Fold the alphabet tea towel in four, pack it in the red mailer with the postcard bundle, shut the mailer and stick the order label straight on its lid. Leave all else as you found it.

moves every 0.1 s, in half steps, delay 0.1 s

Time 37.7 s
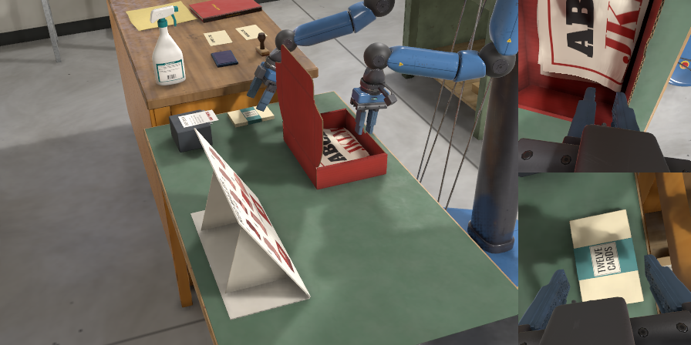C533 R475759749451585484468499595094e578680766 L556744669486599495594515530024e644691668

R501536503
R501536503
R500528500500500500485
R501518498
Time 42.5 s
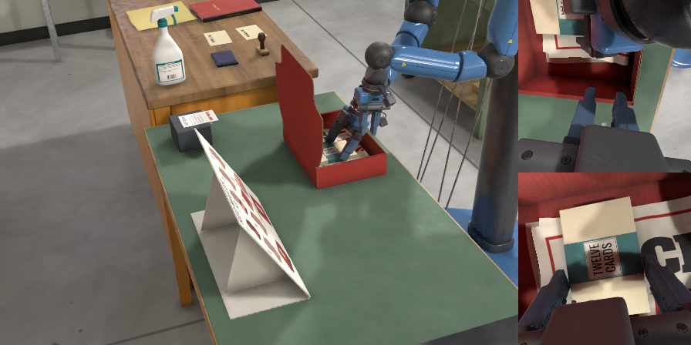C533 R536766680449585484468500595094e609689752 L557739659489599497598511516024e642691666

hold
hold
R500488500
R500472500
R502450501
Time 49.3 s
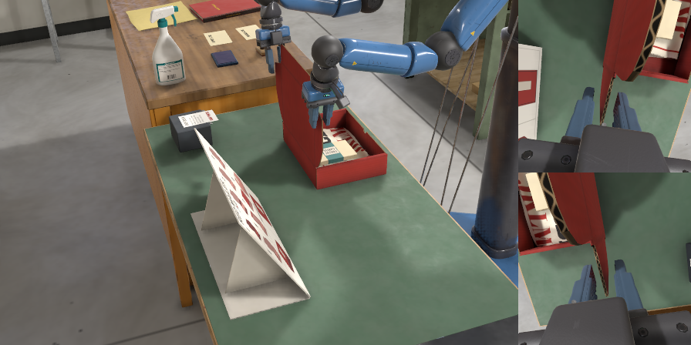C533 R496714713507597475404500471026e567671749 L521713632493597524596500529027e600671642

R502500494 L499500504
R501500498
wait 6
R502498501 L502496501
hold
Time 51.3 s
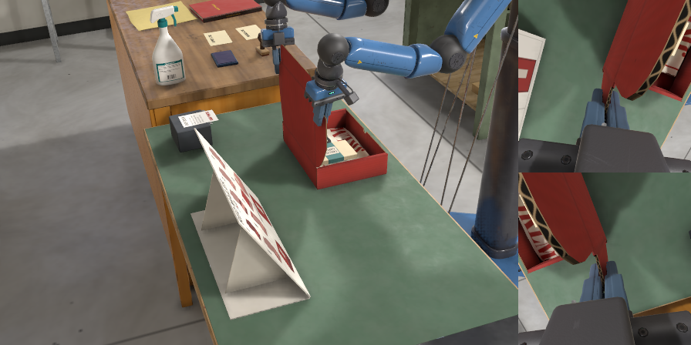C533 R498714713501597474400500494007e572674749 L522713633486597521586501551007e605675644

R524502497495562504500 L518502517501438506500
R525502495495562504500 L518502519500436507500
R525502495494564506500 L520502520502436508500
R526504493493562507500 L519502522503438509500
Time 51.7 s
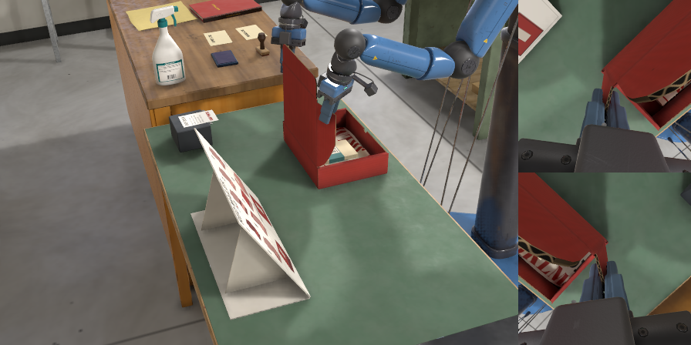C533 R503714713484596475410497544007e586683751 L527713637473596511549504587007e618683651

R527504492493562507500 L517504521502438511500
R527506492490562508500 L516506523504440512500
R527508492489560509500 L518508524505440515500
R529510493487558513500 L521510526505442518500
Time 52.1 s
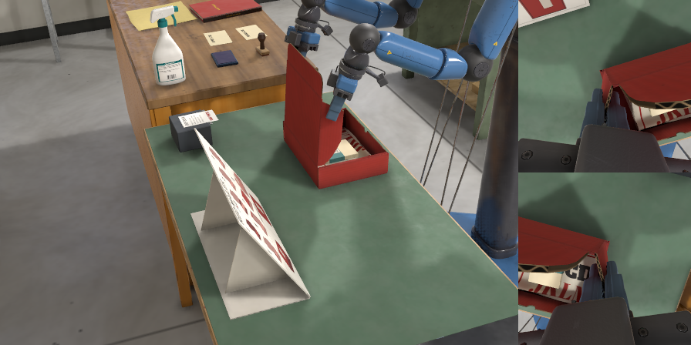C533 R508714711470593479436496577007e596687752 L530714640464593499510505599007e625687655

R535516494483552518500 L527516525505448525500
R542524499480544523500 L534524525503456531500
R547536505480532534500 L542536523498470539500
R553546511481518543500 L549546520491482547500
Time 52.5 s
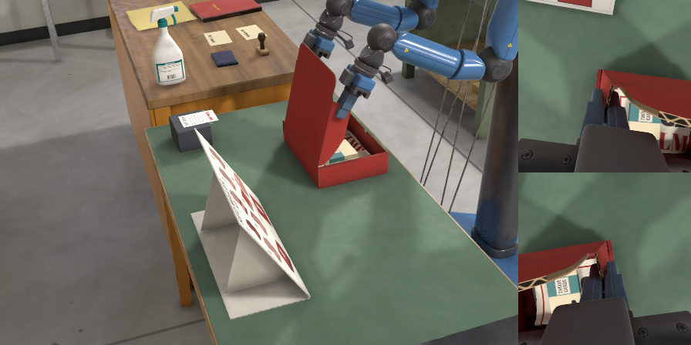C533 R516717711450585484471501596007e612691757 L536716645450585484470500595007e642691659

R552554515484504549500 L552556515486496551500
R547558519488496554500 L550560511480506552500
R539552516492492548500 L542554509479508543500
R529540510496490536508 L533544508484510532500
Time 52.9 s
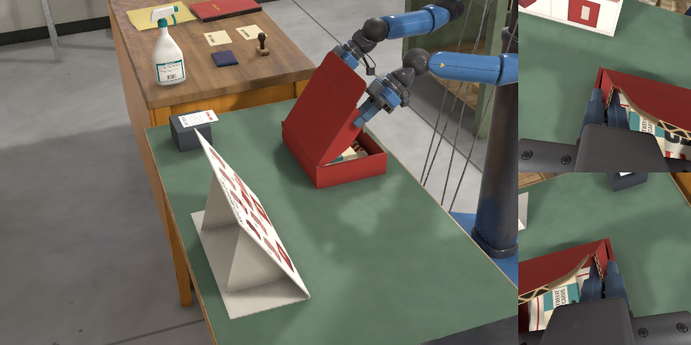C533 R527727714422559479476504597008e637690773 L547726649423558473465497594008e672690659

R518526505497492522500 L520530506491508518500
R511514502500496512500 L511518505497504508500
hold
L502504501500500500500
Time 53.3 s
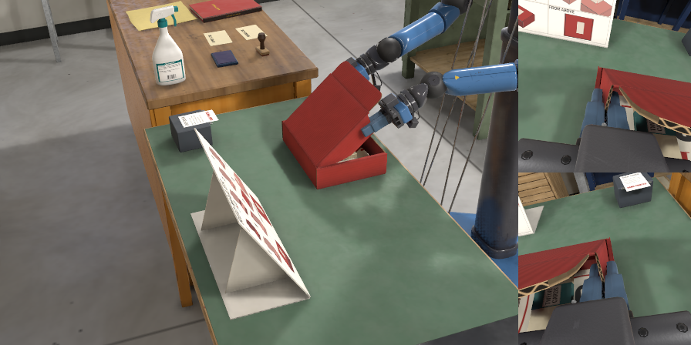C533 R532733716413542473471500596007e644688779 L552732650413542473470500596007e680688657

R501500498
hold
hold
hold
R508496503
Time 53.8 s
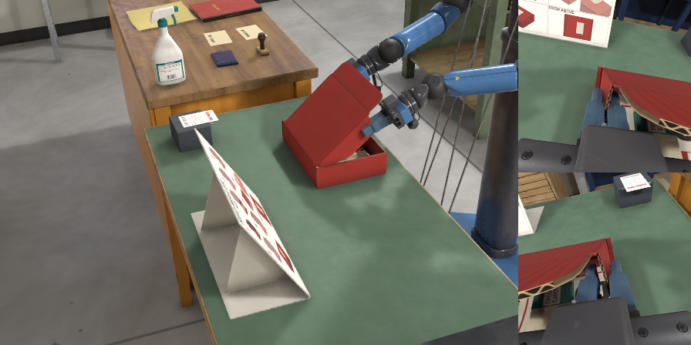C533 R532733716413542473471500596016e644688779 L552733650413542473471500596007e680688657

R520490506
R533484512
R541480522
R536478540
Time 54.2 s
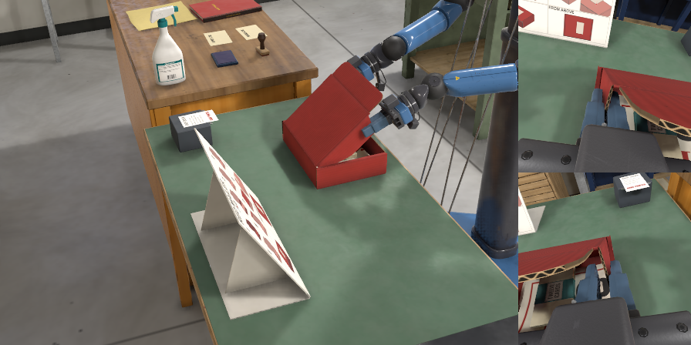C533 R536731717413542473471500596016e646687782 L552733650413542473471500596007e680688657

R529482555498500499500
R520486554497500493500
R512486544497498491500 L500502500
R509484537495498489540
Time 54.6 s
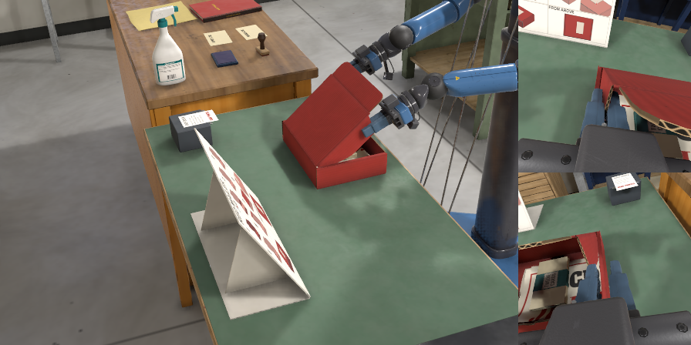C533 R543728727414544473471502596016e658682786 L552733650413542473471500596007e680688657

R517474521490498479540
R530460498484494466540
R533444472479492455540
R535432451476492449540
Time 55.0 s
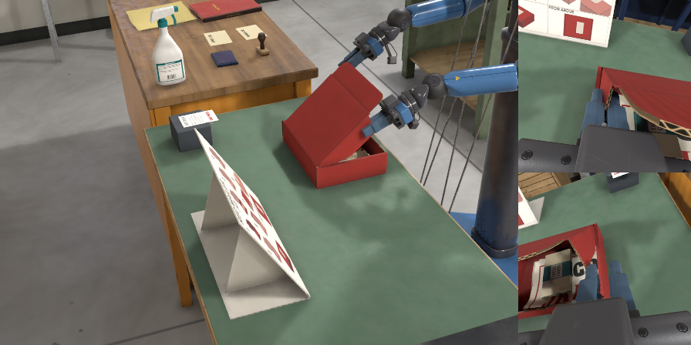C533 R548720731426558465470517594023e666680778 L552733650413542473471500596007e680688657

R525426437474492445540
R511426428474494445540
R498432420474494445535
R487440415474496445500
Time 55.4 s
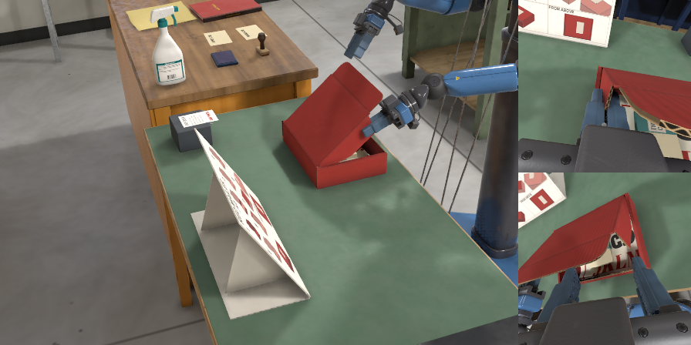C533 R553706720451573451476542587073e653686774 L552733650413542473471500596007e680688657

R481454413477496444500
R479470412477496444500
R478486416476496446500
R479500424476496449500
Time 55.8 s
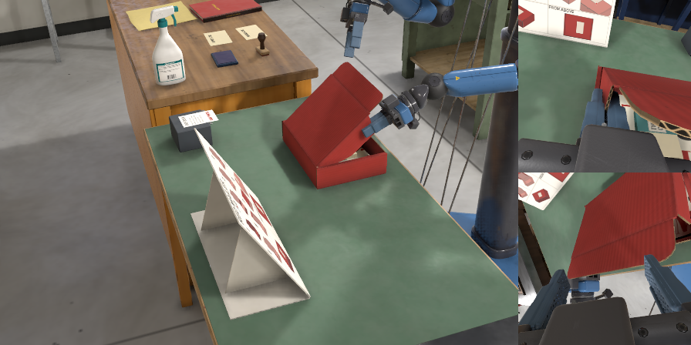C533 R550695701484576437496564577094e623692763 L552733650413542473471500596007e680688657

R487512439483498457500
R495522456488498468500
R502524475492500480500
R508522491 L500500500500500500509
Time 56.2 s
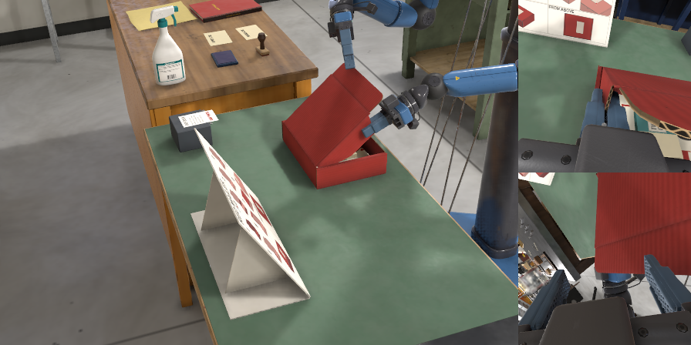C533 R547697688509567427516572568094e609690758 L552733650413542473471500596007e680688657

R510516499499500497500
R506510499
hold
R500502500
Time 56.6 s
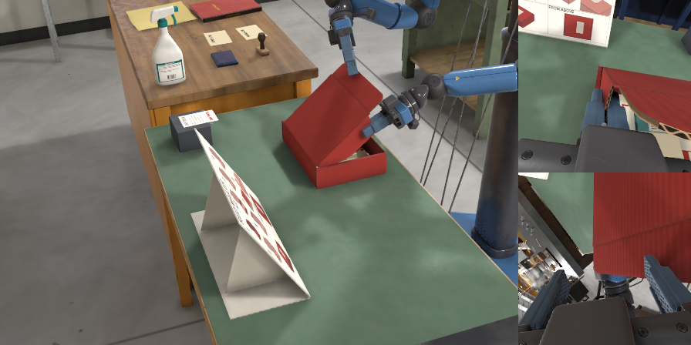C533 R548701687512566426519572567094e611691758 L552733650413542473471501596007e680688657

hold
hold
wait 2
L508496503
L518490505
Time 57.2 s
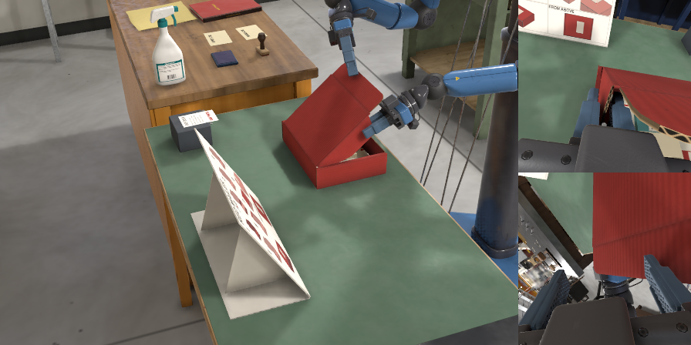C533 R548701687512566426519572567093e611691758 L552733650413542473471500596016e680688657

L533484508
L546478504
L554478488
R502500501 L551482469
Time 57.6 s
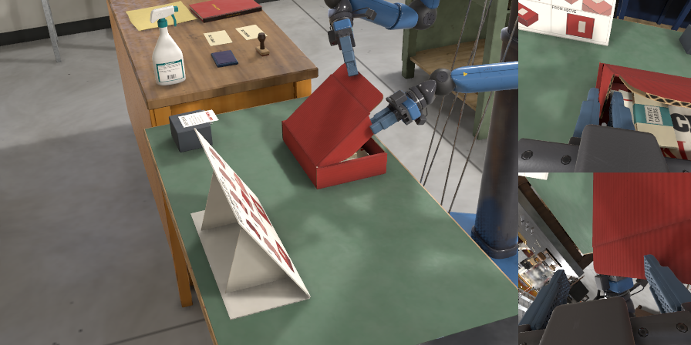C533 R548701687512566426519572567093e611691758 L559730651414542473471500596016e687686655

R506508502 L532490454502500494500
R512516503497500501500 L512494446503498488540
R521530509496500499500 L481494445506498480540
R530544513495498497500 L454498453509498468540
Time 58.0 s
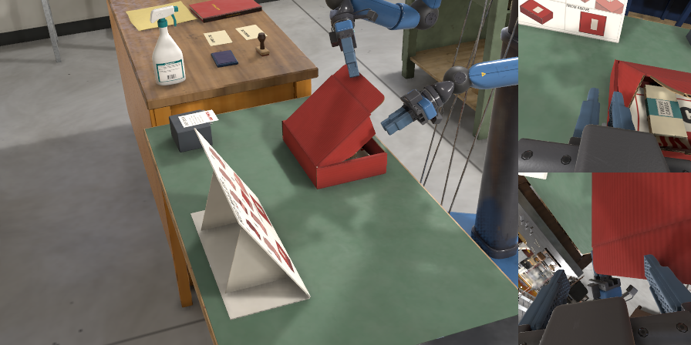C533 R550703687512565425518573566093e613691759 L567727642416547473470500595016e694683662

R534556513495498497500 L432500469512500460540
R536564514494500498500 L417500481515500455540
R534564513496498499500 L412504499514500457540
R529556510496498499500 L414510518511500462540
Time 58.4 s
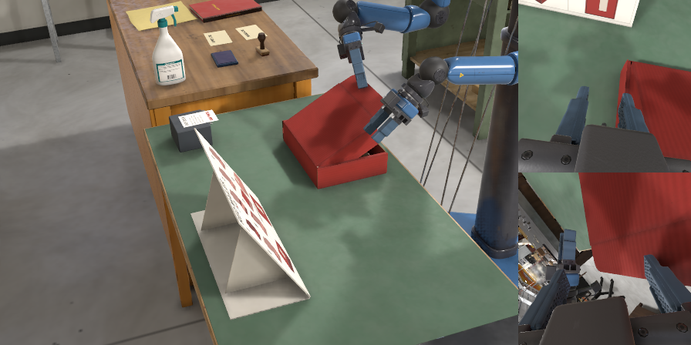C533 R557714690513562422519575563093e623692763 L553727634432570478469500595046e671690663

R523548508497500498500 L416520540510500471538
R519540508497500498500 L417528560509500479500
R514532507 L420534574507500483500
R511530505498500499500 L419536579504500486500
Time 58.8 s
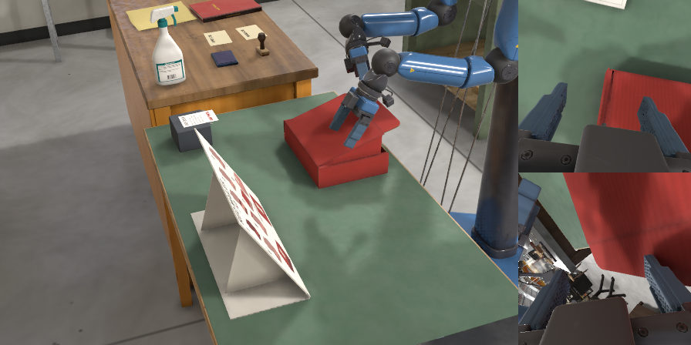C533 R562725692514559421519577561093e629691765 L534731642450585484469499595094e642691659

R509530504498498499500 L418538580506502487500
R509532504497498498500 L418538580508502488500
R507530504 L423534576507500490500
R505524503498500499500 L433530569504500491500
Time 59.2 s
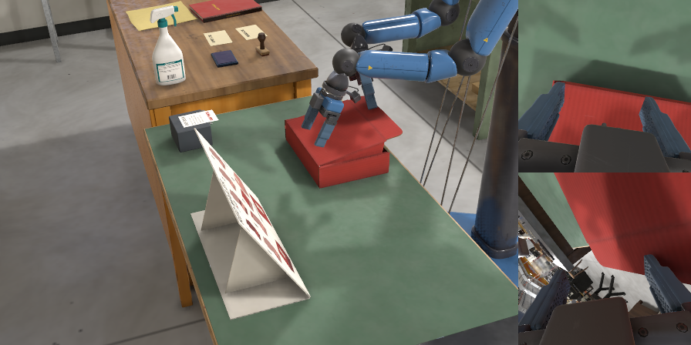C533 R564732693516557420519578559093e631691766 L515740660459591488470499595094e619684662

R503518502 L450522551504502493500
R503514502498500499500 L466514533503502495500
L483508518
R503502499
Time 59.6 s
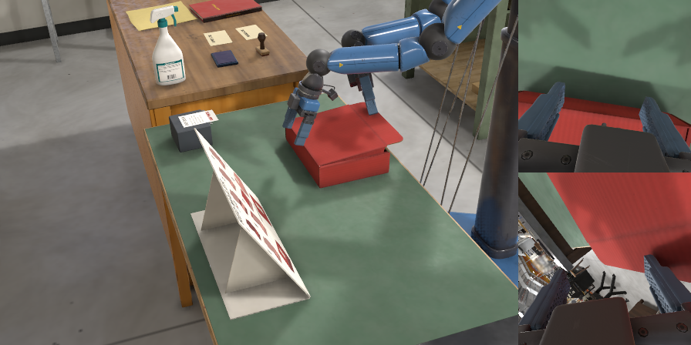C533 R565737693516556419520579558093e631691766 L503745672465593491470498595094e601673667

hold
hold
hold
hold
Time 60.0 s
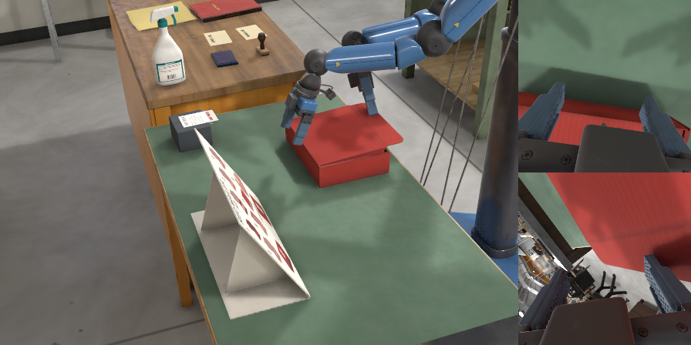C533 R565737693516556419520579558093e631691766 L503745672465593491470498595094e601673667

L498500499
L498502499
hold
hold
R502500501 L500508507
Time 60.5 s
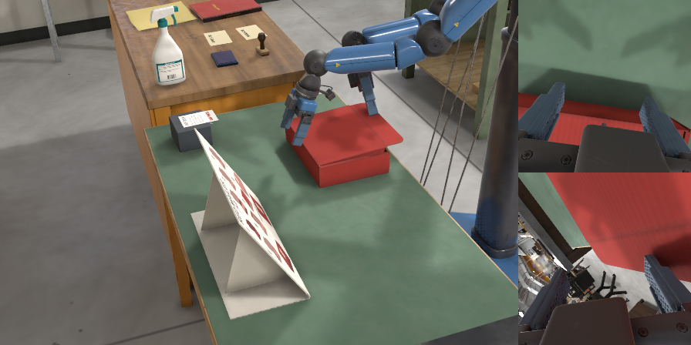C533 R565737693516556419520579558094e631691766 L503746672465593491470498595094e600673667

R504500501 L502520516
R508500503500502500500 L503532524
R509500504 L507538529500502500500
R512504503 L511534524
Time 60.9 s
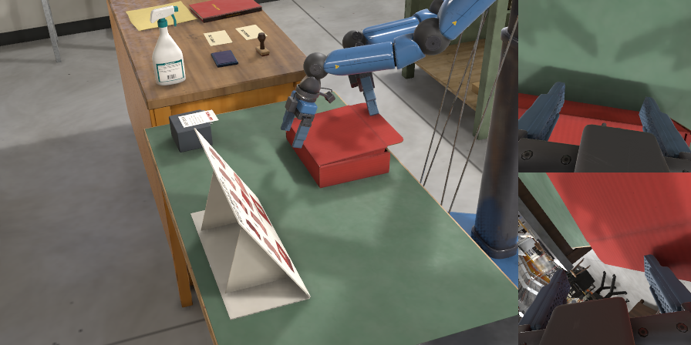C533 R566737693515556419520579558093e632691766 L503750675465593491470498595094e599672669

R511510502 L511522517
R508524503 L509510508
R506540502498500499500 L506504502
R502550501 L502502501
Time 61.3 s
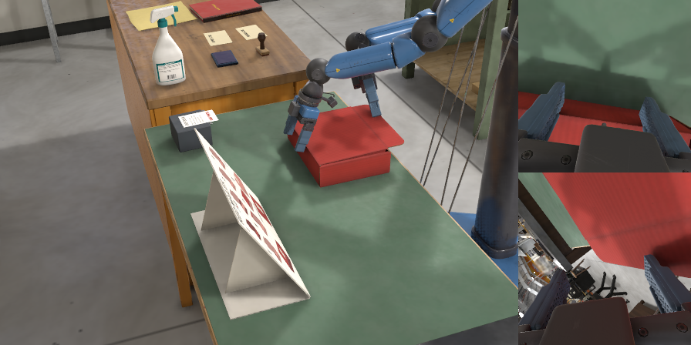C533 R568740694515556419520579558093e633691767 L505756679465593491471498596094e598671671

R500554500498500499500
R500558500
R503560499
R499554497 L498504499
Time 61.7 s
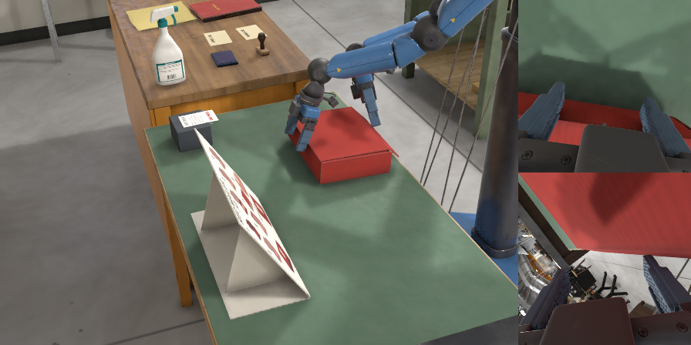C533 R568749694515554417520580556091e631691766 L505755679465593491471498596094e598671671

R495540497
R481504492
R483480493
R480464494
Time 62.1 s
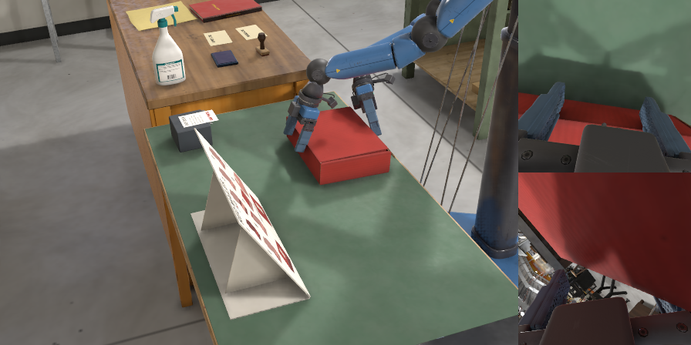C533 R568756694516555418522579557094e628692765 L504756679465593491471498596094e598671671

R480456494
R477454492
R474454492
R472456491
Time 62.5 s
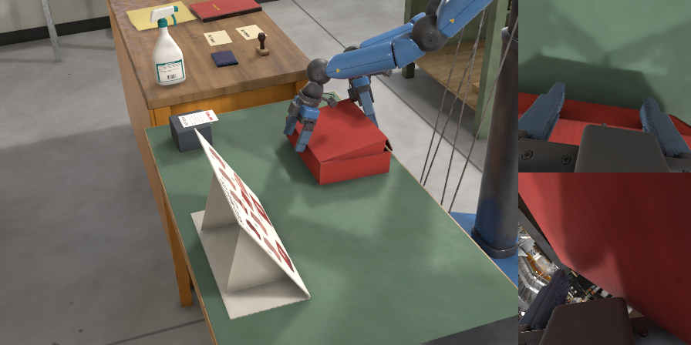C533 R565748693516555418522579557094e628692765 L504755679464593491471498596094e598671671

R474460492
R474468492501500503500
R472478491502502504500
R472488488504502505500
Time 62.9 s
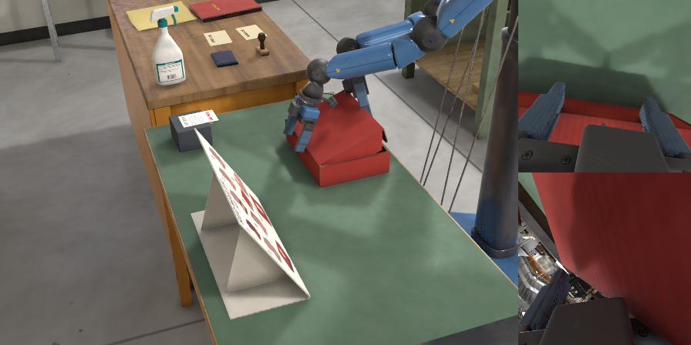C533 R560740692516556418522579558094e625692764 L504756679464593491471498596094e598671671

R473496490508502506500
R477504487517502507500
R483510486527502510500
R487512487532502514500
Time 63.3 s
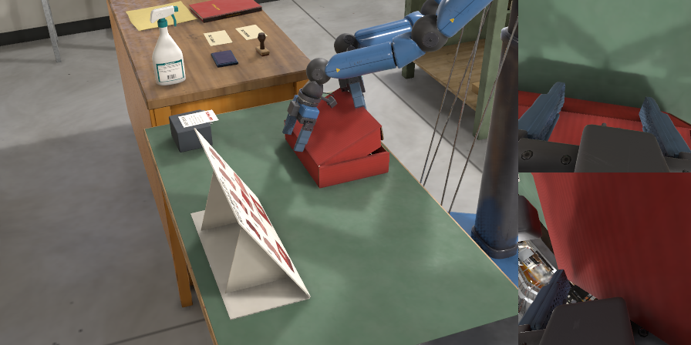C533 R557740690512562423522574563094e624692763 L504755679464593491471498596094e598671671

R492516487537502513500
R493516488540504512500
R495512489539506514500
R498512492537506513500
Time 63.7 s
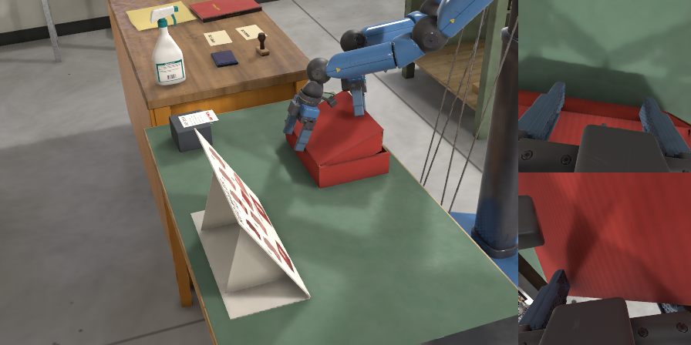C533 R556744688502583444519555582094e623692763 L504755679464593491471498596094e598671671

R500510493534510510500
R501508491527518503500
R504504491514526497500
R509504489506532492500
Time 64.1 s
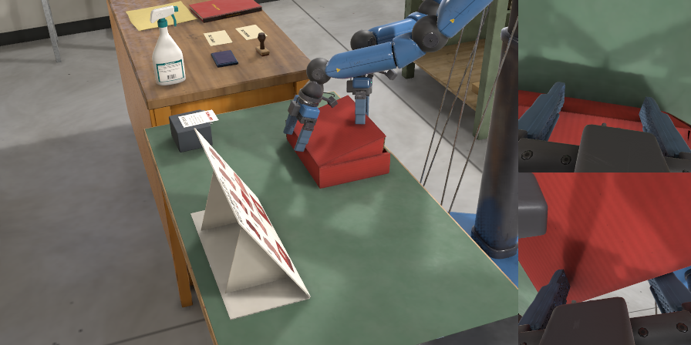C533 R557746687495593463527537589094e621692761 L504755679464593491472498596094e598671671

R512504489502534489500
R513512492499530490500
R512520496498524492500
R510528499499514494500
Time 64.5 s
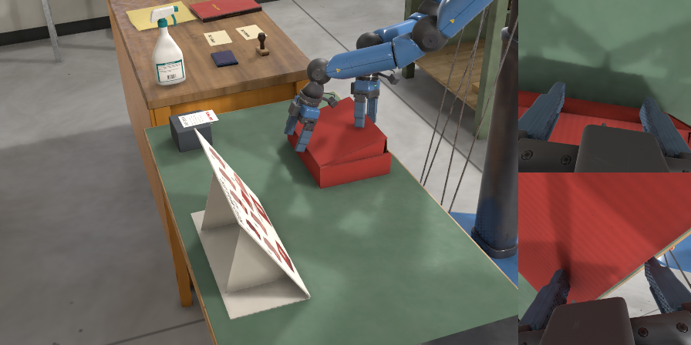C533 R559748685493594465548534581094e621692761 L505756679465593491472498596094e598671671

R507534500
R504536501
R504530501
R502520501
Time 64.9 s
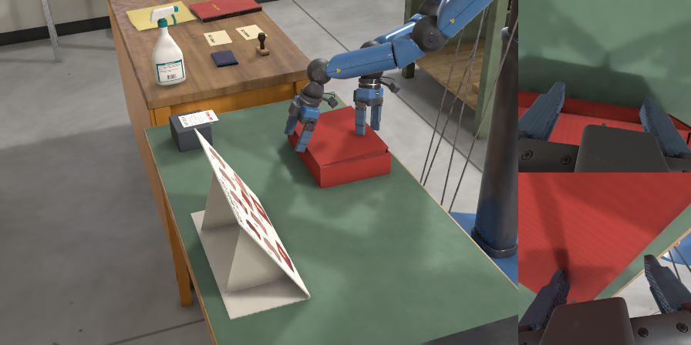C533 R561755685493593465554533578094e622692762 L505756679465593491471498596094e599671671

R502514501
hold
R502506501
hold
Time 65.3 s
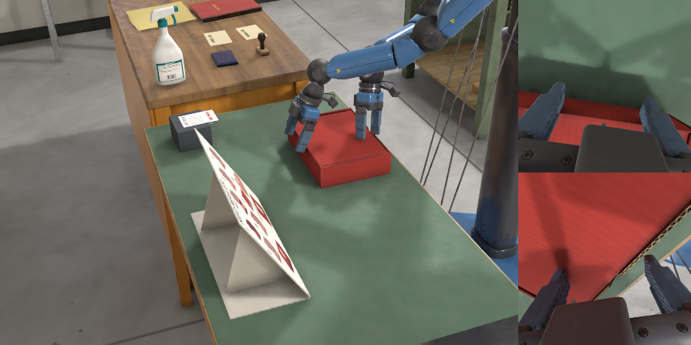C533 R561757685493593464553534578094e622692762 L505756679465593491471498596094e598671671

hold
R502492501 L500488500
R502478501 L498474499
R499458502 L496456499
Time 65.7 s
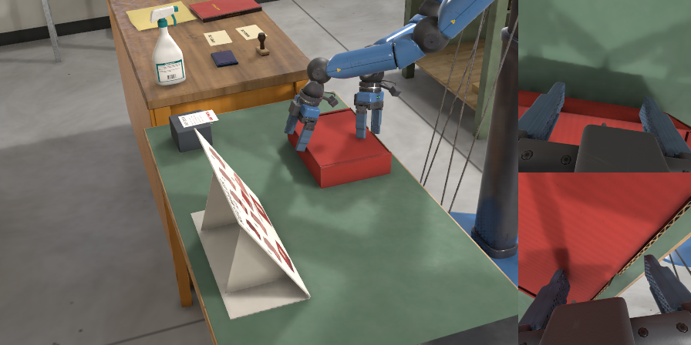C533 R562756685493593465553533578094e622692762 L505754679465593491471498596094e599672671

R494444508499502502460 L497444498
R477440523497508505460 L492438497
R457444536496512509460 L491442496498502499500
R431454553494518513500 L486452496496502499500
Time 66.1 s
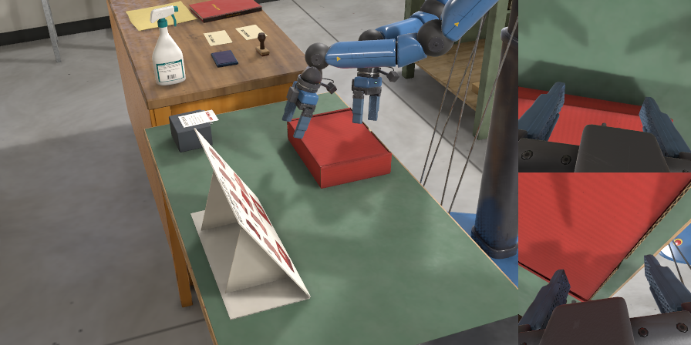C533 R558744689489593464555536575094e624692763 L504742679465593491471498596094e602674670

R411464566491522518460 L483462493493502500500
R403470575488524521460 L483468493
R399472580488526521464 L483470493496502499500
R398472579488526521500 L484470492494502501500
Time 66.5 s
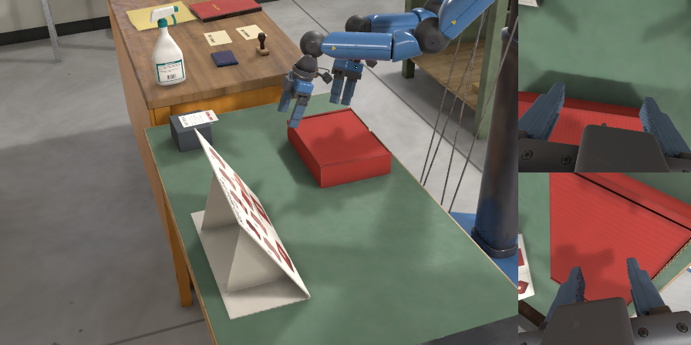C533 R539736704471587460561549562048e626692765 L500734677465593488473502596094e600672670

R396472578490526522500 L484472492494502501500
R396472578489524524500 L484472492
R396470578491524525500 L482474491496500499500
R396470578491524525500 L482476491494500501500
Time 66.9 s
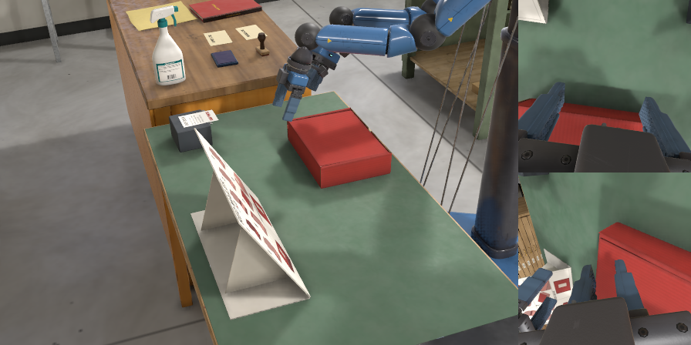C533 R516730721450577460562564545026e623692763 L497727675465592486474505596094e597670670

R393470578491522525500 L481476492
R393470578489522524500 L481476492499502502500
R394468577488522526500 L479476491498502503500
R394466577490520527500 L481480490
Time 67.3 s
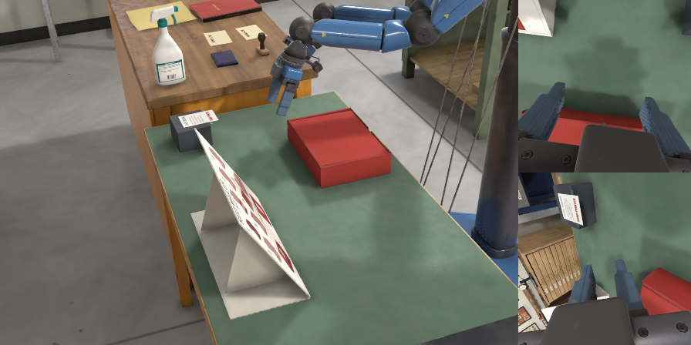C533 R490722740429561465554579527026e611691763 L492721673463591484475507597094e592666670

R394466577490520527500 L482482488501500503500
R396466575490518527500 L479480488
R397468573490518527500 L479482488499498504500
R404470569489518524500 L481484490499498504500
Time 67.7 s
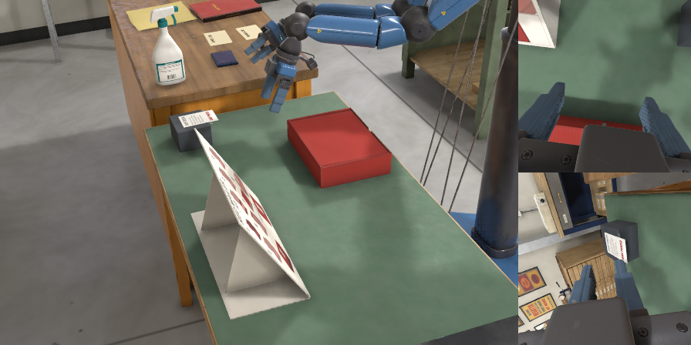C533 R467715756414543471540590514026e597688766 L487718670461591483474507596094e589663669

R417474560490514522500 L484486492501500503500
R440480544493510517500 L487488494501500503500
R462486528495508511500 L493494496
R482492512
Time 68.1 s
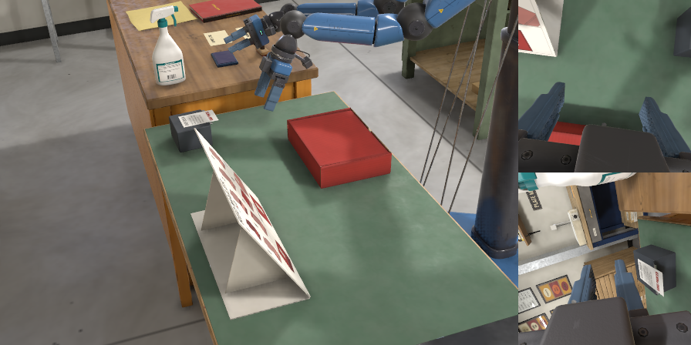C533 R453711766408530476530595505026e586683769 L484715669459590483474506596094e587661669

R495496504
hold
L500498500
hold
hold
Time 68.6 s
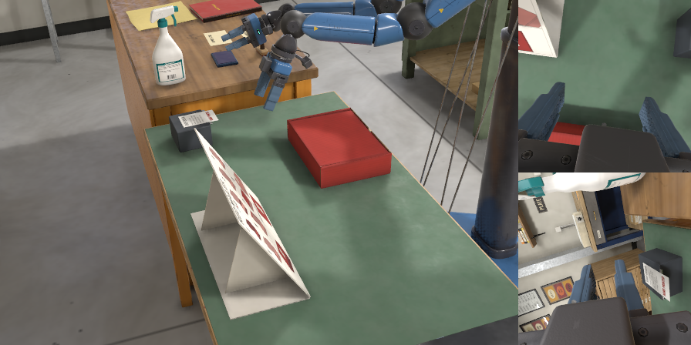C533 R452710767407529477529596505026e585683769 L484715669459590483474506596094e587661669

R501500498
R499500497
hold
hold
hold
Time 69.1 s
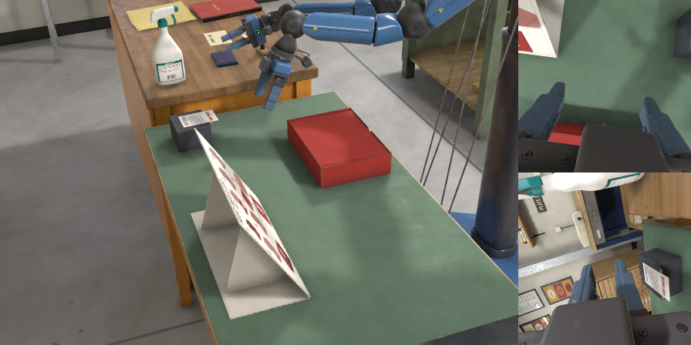C533 R452711767407529476529596505026e585683769 L484715669459590483474506596094e587661669

B499501505
B496504519
B492508537
B488511549
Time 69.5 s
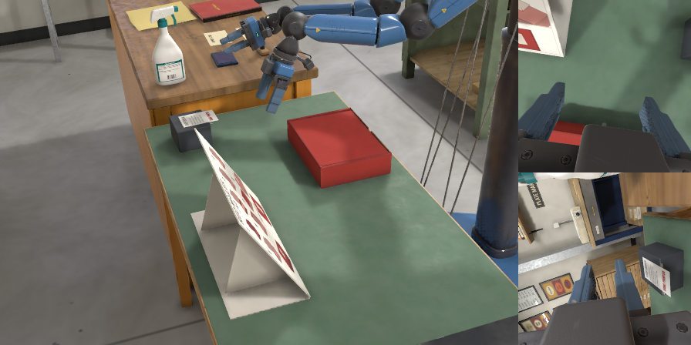C533 R451711759408530473529595506026e584683767 L487715662460590481470506595094e589661667

B488511551
B490509543
B494506528
hold
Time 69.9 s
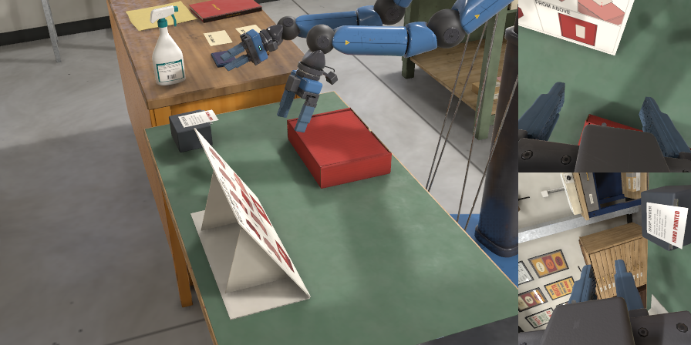C533 R455710724413529460527596511026e584683753 L504715634463590477457505590094e603661654

hold
hold
R499502502500500500500
hold
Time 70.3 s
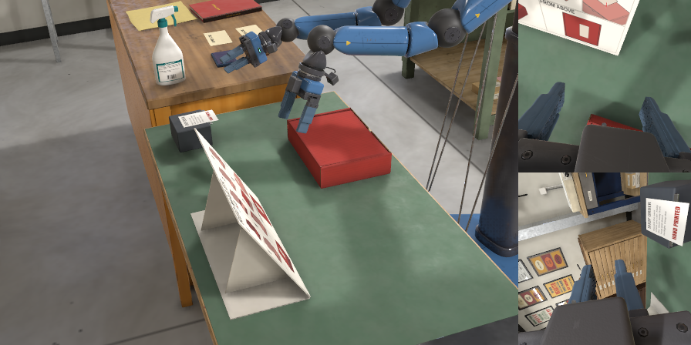C533 R453711725413530460528595510026e584683751 L503715635463590476457506590094e605661653

R507494493
hold
hold
hold
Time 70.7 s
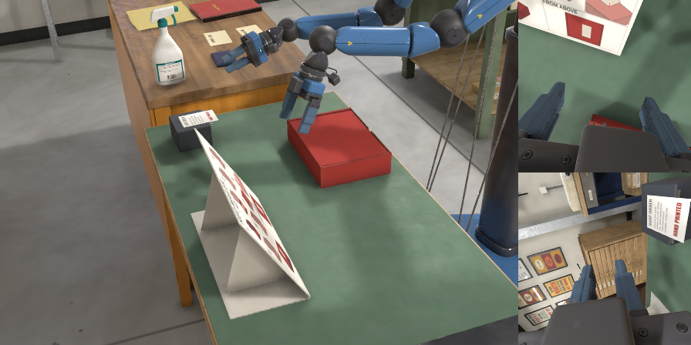C533 R455710723413529460527596511026e584683751 L504715634463590476456506590094e605661653

hold
R500502500 L500502500
R501508498e500510500 L501508498e500510500
R504520498e500524500 L504520498e500522500
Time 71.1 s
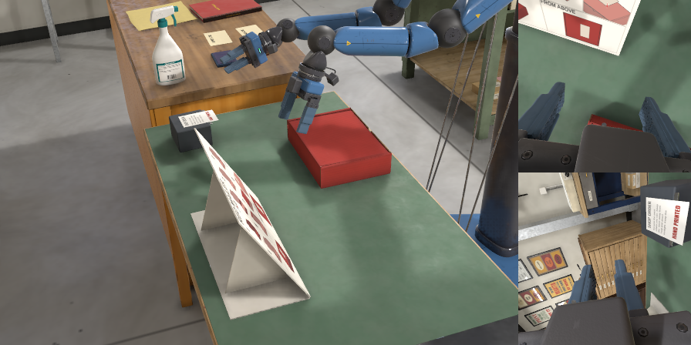C533 R454711724413529460528596510026e584683751 L503716634463590476456506590094e605661653

R503532499e500534500 L503532499e500534500
R500544500e500538500 L500544500e500538500
R497552501e497540501 L497552501e500540500
R497548501e497540501 L497548501e500540500
